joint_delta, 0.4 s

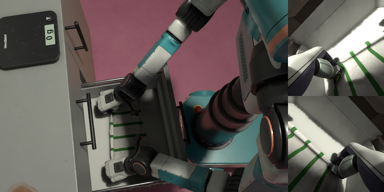R joints 19 14 -54 68 -16 -38 58, 446 -41 369, 0 0 -100, 99 16 0, 0, tips 16 41 122, 22 53 121, 4 49 124, -12 47 120, -27 48 105. L joints 1 16 -25 78 -20 -36 52, 411 180 367, 0 0 -100, -99 -16 0, 0, tips 21 -54 118, 15 -64 123, 5 -38 118, -12 -48 119, -28 -50 106. Torso joints 261. Camera 311 282 1497, 0 -32 -95, -100 1 0

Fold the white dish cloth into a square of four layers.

Rt507538474i497476488m502486492l500501501 Lt501472478i505527491m500502497r500499500l500500500
